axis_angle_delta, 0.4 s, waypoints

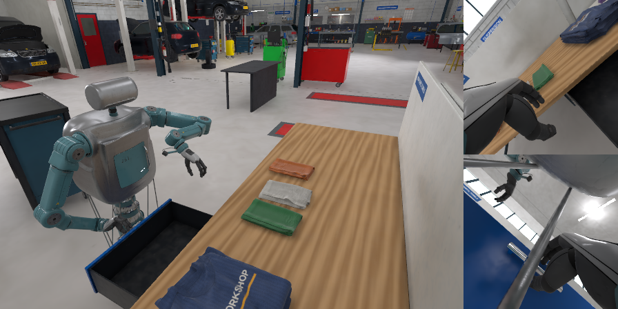R 240 -185 729, 95 0 -31, 31 0 95, 36, tips 15 21 124, 21 72 125, 4 72 125. L 447 129 932, 17 0 -98, -98 0 -17, 50, tips 15 -14 124, 21 -79 126, 4 -79 126. Base. Camera 1157 -795 1623, -42 78 -45, 89 46 -3

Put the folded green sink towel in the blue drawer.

right position: -2.4 -5.3 1.4; rotation: -0.18 0.98 0.01 0.6; gripper: 3.6; thumb: 0.0 0.0 0.0; index: 0.0 0.0 0.0; middle: 0.0 0.0 0.0
left position: 0.0 0.0 0.0; gripper: 5.0; thumb: 0.0 0.0 0.0; index: 0.0 0.0 0.0; middle: 0.0 0.0 0.0
base: 0.0 0.0 0.0
